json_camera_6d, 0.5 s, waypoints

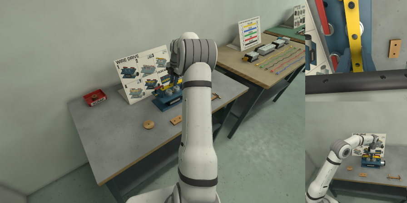R 129 -116 896, 0 73 69, 57 57 -60, 21. Base. Camera 696, 0 -73 -69
{"arm": {"position": [0.129, -0.116, 0.896], "rotation": [0.824, -0.391, 0.409, 0.566, 0.565, -0.600], "gripper": 0.021}, "base": [0.000, 0.000, 0.000]}

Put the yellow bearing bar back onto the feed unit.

{"arm": {"position": [0.130, -0.107, 0.906], "rotation": [0.825, -0.393, 0.407, 0.565, 0.569, -0.597], "gripper": 0.000}, "base": [0.000, 0.000, 0.000]}
